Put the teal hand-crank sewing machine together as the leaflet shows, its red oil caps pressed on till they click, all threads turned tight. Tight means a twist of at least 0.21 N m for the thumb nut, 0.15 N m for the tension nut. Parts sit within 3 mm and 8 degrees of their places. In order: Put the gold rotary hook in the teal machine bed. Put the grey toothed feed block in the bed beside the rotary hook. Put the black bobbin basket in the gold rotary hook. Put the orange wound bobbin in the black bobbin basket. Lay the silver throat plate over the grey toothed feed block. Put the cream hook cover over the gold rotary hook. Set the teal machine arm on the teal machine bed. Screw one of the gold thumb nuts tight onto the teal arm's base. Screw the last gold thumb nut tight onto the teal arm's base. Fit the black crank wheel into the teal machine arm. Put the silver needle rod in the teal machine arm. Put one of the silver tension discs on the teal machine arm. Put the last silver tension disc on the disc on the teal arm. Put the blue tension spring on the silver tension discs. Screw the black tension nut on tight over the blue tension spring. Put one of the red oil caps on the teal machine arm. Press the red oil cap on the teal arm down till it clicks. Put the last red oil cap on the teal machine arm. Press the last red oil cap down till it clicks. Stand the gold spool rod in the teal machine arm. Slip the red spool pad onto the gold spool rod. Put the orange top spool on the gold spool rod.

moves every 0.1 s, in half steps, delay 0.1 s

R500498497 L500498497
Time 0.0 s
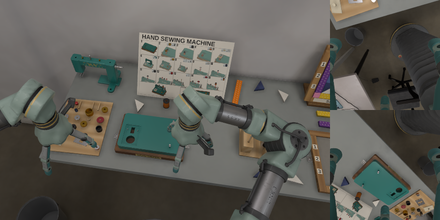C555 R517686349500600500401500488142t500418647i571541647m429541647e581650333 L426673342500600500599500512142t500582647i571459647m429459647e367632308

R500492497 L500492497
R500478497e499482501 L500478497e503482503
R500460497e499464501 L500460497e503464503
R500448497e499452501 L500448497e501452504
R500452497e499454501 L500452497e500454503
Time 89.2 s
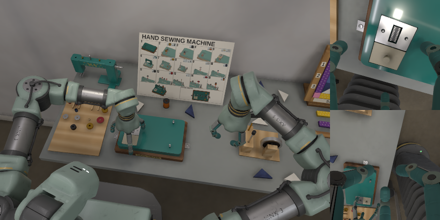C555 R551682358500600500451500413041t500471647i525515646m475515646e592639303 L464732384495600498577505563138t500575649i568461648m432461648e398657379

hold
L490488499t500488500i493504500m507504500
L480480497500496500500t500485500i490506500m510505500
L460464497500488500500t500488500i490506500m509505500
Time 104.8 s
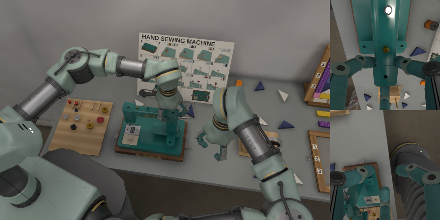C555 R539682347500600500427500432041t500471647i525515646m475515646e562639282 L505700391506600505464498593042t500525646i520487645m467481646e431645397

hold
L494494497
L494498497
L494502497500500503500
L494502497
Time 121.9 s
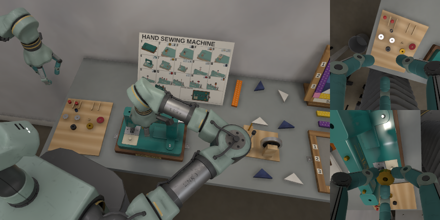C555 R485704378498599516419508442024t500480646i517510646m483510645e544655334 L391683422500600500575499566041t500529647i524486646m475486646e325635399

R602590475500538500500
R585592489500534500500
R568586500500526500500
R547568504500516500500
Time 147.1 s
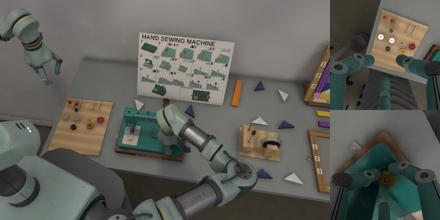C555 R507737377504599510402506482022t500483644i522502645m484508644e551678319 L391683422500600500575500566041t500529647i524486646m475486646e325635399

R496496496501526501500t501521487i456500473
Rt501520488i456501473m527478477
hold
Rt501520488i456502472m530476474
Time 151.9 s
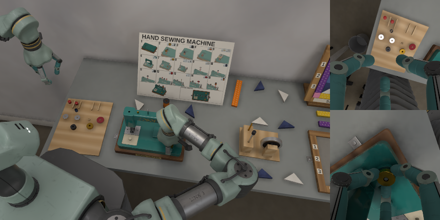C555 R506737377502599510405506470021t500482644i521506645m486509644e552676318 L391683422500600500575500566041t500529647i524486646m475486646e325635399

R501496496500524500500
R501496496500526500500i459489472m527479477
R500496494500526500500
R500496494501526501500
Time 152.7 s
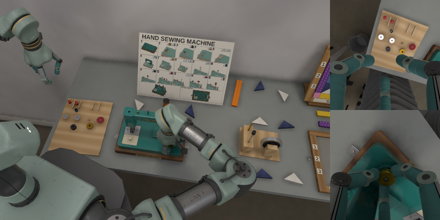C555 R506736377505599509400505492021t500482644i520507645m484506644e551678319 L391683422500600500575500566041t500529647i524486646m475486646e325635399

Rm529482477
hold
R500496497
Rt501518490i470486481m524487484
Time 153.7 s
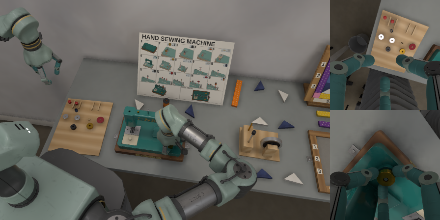C555 R506736376505599511401506490027t500480644i521511646m481507645e552678319 L391683422500600500575499566041t500529647i524486646m475486646e325635399

R500484494508470497500
R500484492506476497500
R500480489503478500500
R500476486500478500500t500497500i502502500m496502500
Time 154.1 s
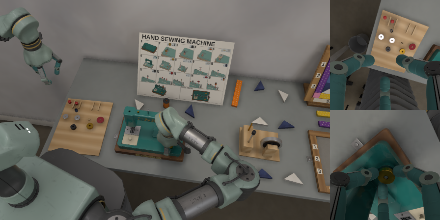C555 R506734376504599516404508475027t500480644i521511646m481507645e553676317 L391683422500600500575500566041t500529647i524486646m475486646e325635399

R501472484500482500500t500493501i504503500m494506501
R504468484t500492502i504503501m494507502
R513460482500504503500t500494502i503502501
R523450477499518504500t500496502i502502501m498504501
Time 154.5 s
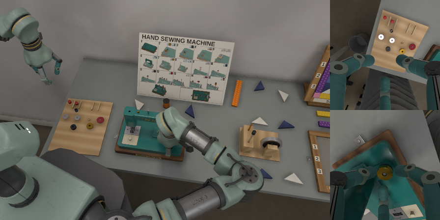C555 R506730374503599517407509465038t500473646i524513646m476512646e555673314 L391683422500600500575500566041t500529647i524486646m475486646e325635399

R533436470497532506500
R541426465496542507500
R545418461496548507500t500499500
R548416458496552507500
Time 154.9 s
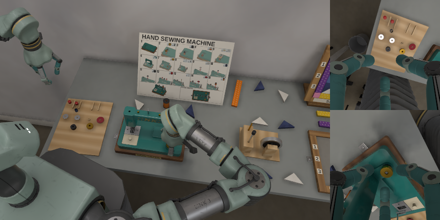C555 R510722371503599515403506478043t500470647i525515647m475515647e557669310 L391683422500600500575500566041t500529647i524486646m475486646e325635399

R550414456494552506500
R551416455493552507500
R552416456493552507500
R552418456493552507500
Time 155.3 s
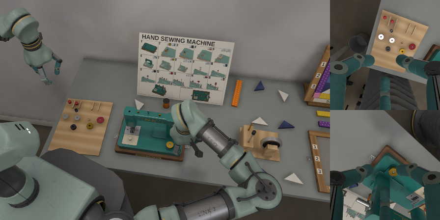C555 R518709364503599512400502505043t500470647i525515647m474515647e560662303 L391683422500600500575500566041t500529647i524486646m475486646e325635399

R552418456491552506500
R554418455491552506500
R554420455489552506500
R555422453489550506500
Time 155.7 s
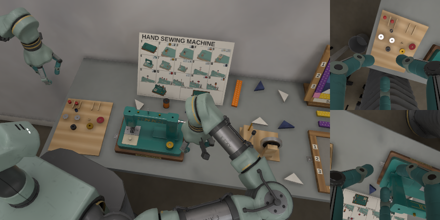C555 R527697358502600507406499533043t500470647i525515647m474515647e562656295 L391683422500600500575500566041t500529647i524486646m475486646e325635399

R551430455490546504500
R547442459492540503500
R538460465494530503500
R530476473496518501500
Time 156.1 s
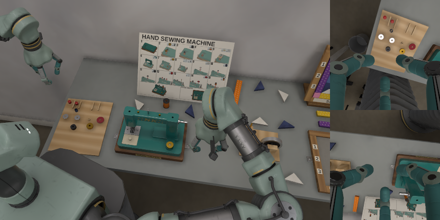C555 R535686351500600502417499556043t500470647i525515647m474515647e562649289 L391683422500600500575500566041t500529647i524486646m475486646e325635399

R518488482
hold
R503496494500502500500
hold
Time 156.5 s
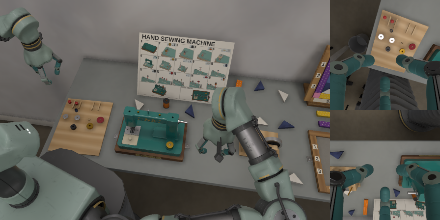C555 R539683347499600500422500563043t500470647i525515647m474515647e563648285 L391683422500600501575500566041t500529647i524486646m475486646e325635399

hold
hold
B501497502
B503489509
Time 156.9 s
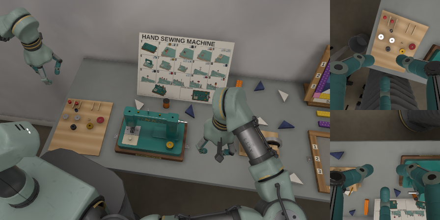C555 R539683347499600500422499563043t500470647i525515647m474515647e563648285 L391683422500600500575500566041t500529647i524486646m475486646e325635399

B506476519
B510463529
B513452537
B516444544
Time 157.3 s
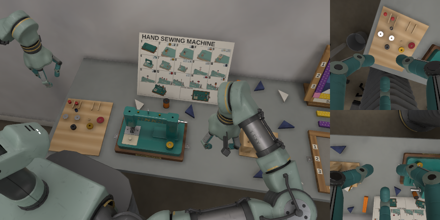C555 R545683352500600500419500558043t500470647i525515647m474515647e571648290 L393684418501600500571499570041t500529647i524486646m475486646e329635393

B517438548
B518436550
B518437550
B517442547
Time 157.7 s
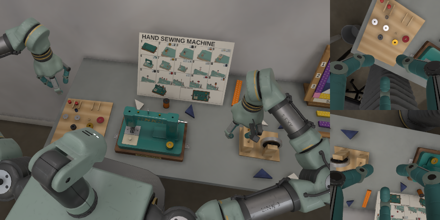C555 R563683364499600500412499547043t500470647i525515647m474515647e595648305 L404683409500600501561500579041t500529647i524486646m475486646e342635376

B515448542
B512456535
B509467526
B506480516
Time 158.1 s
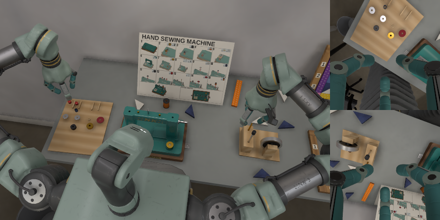C555 R575683376499600500407499537043t500470647i525515647m474515647e614648323 L412683403500600501552500586041t500529647i524486646m475486646e354635361

hold
hold
hold
hold
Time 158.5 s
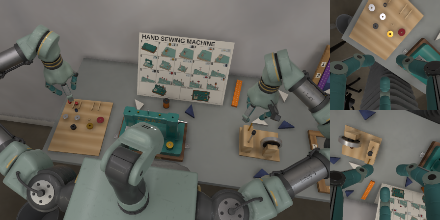C555 R576683378499600500406500535043t500470647i525515647m474515647e619647328 L412683402500600501550499587041t500529647i524486646m475486646e357635358

hold
hold
hold
hold
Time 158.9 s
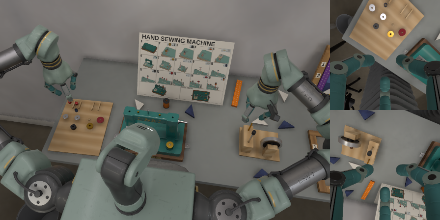C555 R576683378499600500406499535043t500470647i525515647m474515647e619648327 L412683402500600501550500587041t500529647i524486646m475486646e357635359

hold
hold
hold
hold
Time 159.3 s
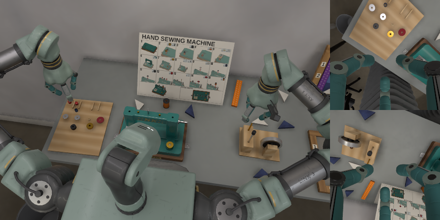C555 R576683378499600500406499535043t500470647i525515647m474515647e619648327 L412683402500600501550500587041t500529647i524486646m475486646e357635359

hold
R508496497 L500500500
R518498496500502500500 L499504501500504500500
R537512494503506500500 L497514503500510500500
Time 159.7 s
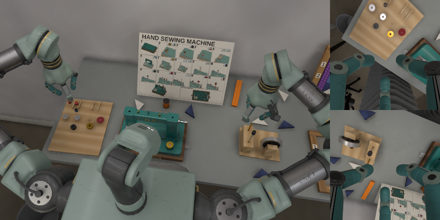C555 R577683378499600500406499535043t500470647i525515647m474515647e619648327 L412683402500600501550500587041t500529647i524486646m475486646e357635359

R552530493506512500500 L497526503499518499500
R571558492510518499500 L497542506496528499500
R583578490510524499500 L497554506496536499500
R592594490511526497500 L497562508496544499500
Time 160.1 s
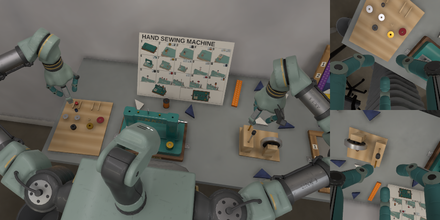C555 R585688378500600503409498541043t500470647i525515647m474515647e621650321 L412688403501600499559500581041t500529647i524486646m475486646e357637359

R592600490513528499500 L497566508494546497500
R592604490513528499500 L497568508496550496500
R586602490514526500500 L496570507496550496500
R576596492511524500500 L496570507496550496500
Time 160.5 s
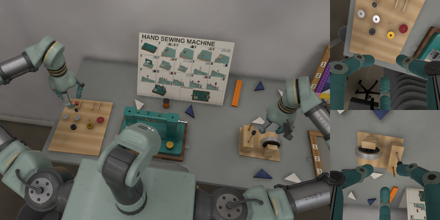C555 R599704377501600509416496554043t500470647i525515647m474515647e625658309 L412699405501600496577501564041t500529647i524486646m475486646e357641361

R564582493511520500500 L496570507496550496500
R545562497507514499500 L497570508494550494500
R530542499504508499500 L496572507494550494500
R516522499503504500500 L496572507496550493500
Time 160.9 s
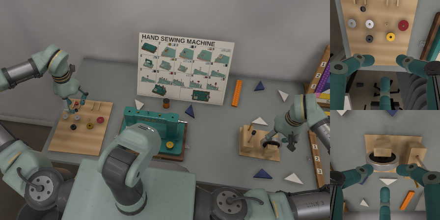C555 R609717376502599514422493562043t500470647i525515647m474515647e626662300 L411710406502600493591501541041t500529647i524486646m475486646e358645363

L496570507496550493500
L496570507496550493500
L496570507496550493500
L496570507497548492500
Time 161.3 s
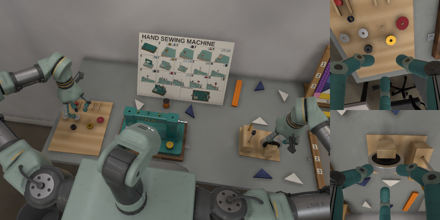C555 R611720376502599515422492563043t500470647i525515647m474515647e627663299 L411721407503599489599498515041t500529647i524486646m475486646e359650365

L496568507497548492500
R499498499 L497562506497544492500
L497554503499538493500
L497544503499526496500
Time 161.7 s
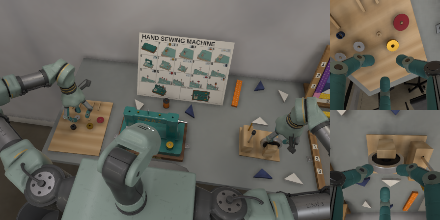C555 R611720376502599515422492563043t500470647i525515647m474515647e627663299 L410732409504599486599494489041t500529647i524486646m475486646e360654367

L499534501500518497500
L499522501
hold
hold
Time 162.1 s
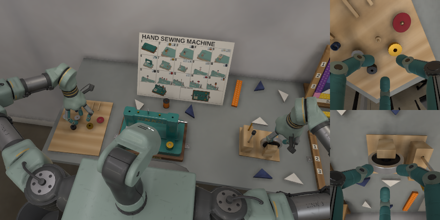C555 R611720376502599515422492563043t500470647i525515647m474515647e627663299 L410738409505599485598492479041t500529647i524486646m475486646e362657369

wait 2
L500496497500502500500
L503494497500508500500
L507492496500516500500
L511492494500526500500
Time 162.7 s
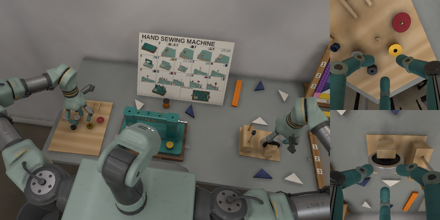C555 R611720376502599515422492563043t500470647i525515647m474515647e627663299 L410738409504599485597492477041t500529647i524486646m475486646e362657369

L517494492500534500500
L518496490500542500500e518488518
L523498489500548500500e524486521
Re500498506 L523498489500550500500
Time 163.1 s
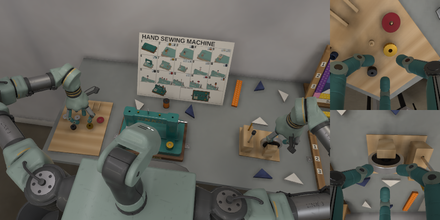C555 R611720376502599515422492563043t500470647i525515647m474515647e627663299 L413737408501599485591492460041t500529647i524486646m475486646e363656371

L521500490500546500500
L517498492500540500500
L511500494500528500500
L507504493500520500500
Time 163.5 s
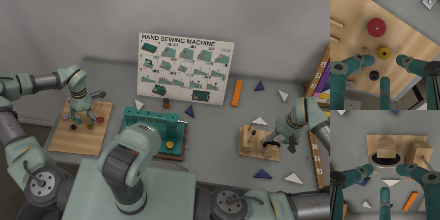C555 R611720376502599515422492563043t500470647i525515647m474515647e627662299 L416737407498599485579493439041t500529647i524486646m475486646e367653374

hold
L501500496
hold
hold
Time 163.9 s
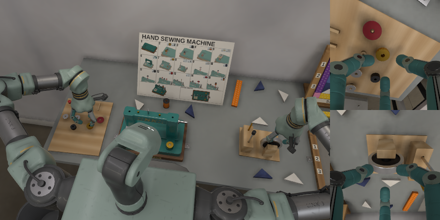C555 R611720376502599515422492563043t500470647i525515647m474515647e627662299 L417738407497599485575492434041t500529647i524486646m475486646e368653375

L500506497
L500516497
L500532497499502499500
L499542499
L499542499
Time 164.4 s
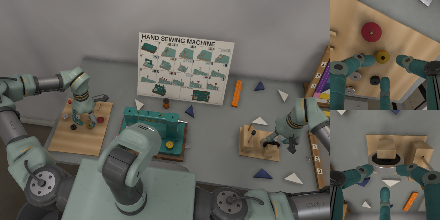C555 R611720376502599515422492563043t500470647i525515647m474515647e627662299 L417741407497599485574492434041t500529647i524486646m475486646e368654375

L499536499
L499526499
L499520499t500495500i497502501m503501501
L499514499t500488500i490506501m509505501
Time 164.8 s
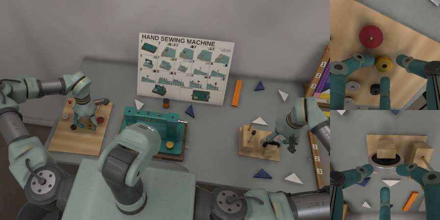C555 R611720376502599515422492563043t500470647i525515647m474515647e627662299 L417747407497599484574492433040t500528647i524486646m476486646e369658376

Li490506500m510506500
Lt500496499i495503498m505503498
Lt500494497i492505496m508505496
Lt500490495i488507493m513508493
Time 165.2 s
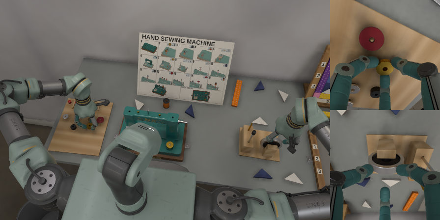C555 R611720376502599515422492563043t500470647i525515647m474515647e627662299 L417748407497599484574492433026t500521647i518490647m481489647e369659376

hold
Lt500494497i492504496m508505496
Li493503497
hold
hold
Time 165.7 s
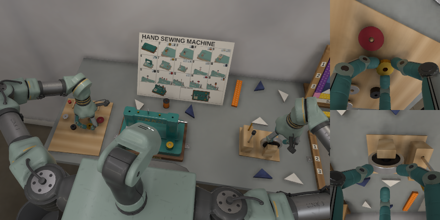C555 R611720376502599515422492563043t500470647i525515647m474515647e627662299 L417748407497599484574492433024t500520646i517491646m482490646e369659376

L499492499
L499484499
L503476506
L511470517
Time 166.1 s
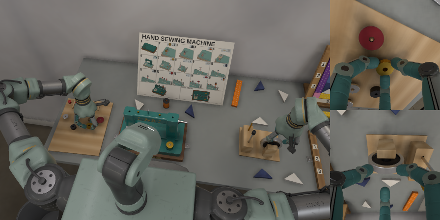C555 R611720376502599515422492563043t500470647i525515647m474515647e627662299 L417748407497599484574492433024t500520646i517491646m482489646e369659376

L531462531
L555454541500498500500
L585446545
L609442544
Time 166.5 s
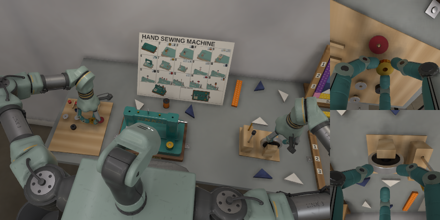C555 R611720376502599515422492563043t500470647i525515647m474515647e627662299 L422742412497599484574492433024t500520646i517490646m482489646e373656379

L627444537500498500500
L636446529501496501500t500493497i491504496m509507495
L641450520t500492497i490505496m511508495
L644454512501496499500t500491497i489506495m512508494
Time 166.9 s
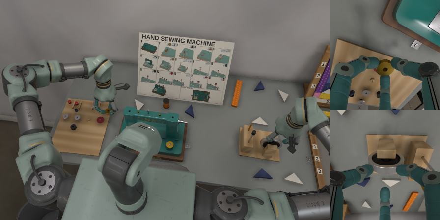C555 R611720376502599515422492563043t500470647i525515647m474515647e627662299 L442734418497599484575492435024t500520646i517490646m482490646e387653387

L646458505t500491496
L646462499501496499500t500494498i493503497m508505496
L646466493
L647468489
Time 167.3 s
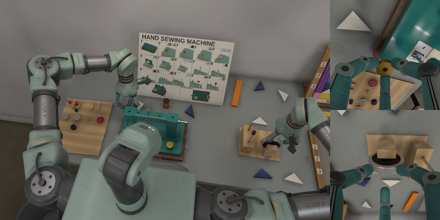C555 R611720376502599515422492563043t500470647i525515647m474515647e627662299 L465728419497599485576492436024t500520646i517491646m482490646e404650394

L646474482500498500500
L646478476499496499500
L643486468
L639494458501496499500
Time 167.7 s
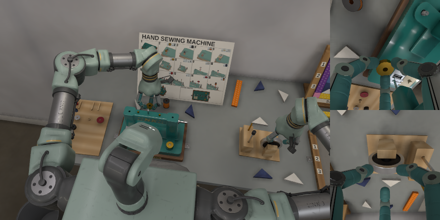C555 R611720376502599515422492563043t500470647i525515647m474515647e627662299 L488724417497599484577492437024t500520646i517490646m482490646e424649397

L620504448501498499500
L599510444501498499500
L565514449
L538514459
